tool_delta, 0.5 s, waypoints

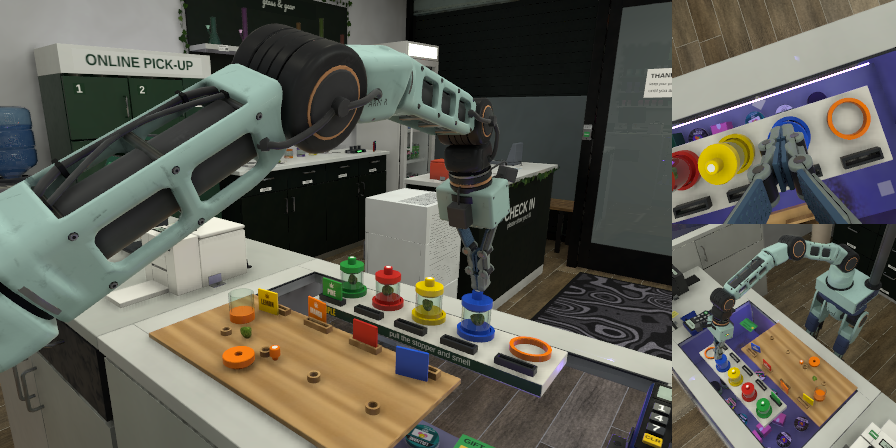R 247 293 745, 21 95 21, 71 0 -70, 0. Base. Camera 420, 0 25 97, 100 1 0

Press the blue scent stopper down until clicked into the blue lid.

R489500534500498500500
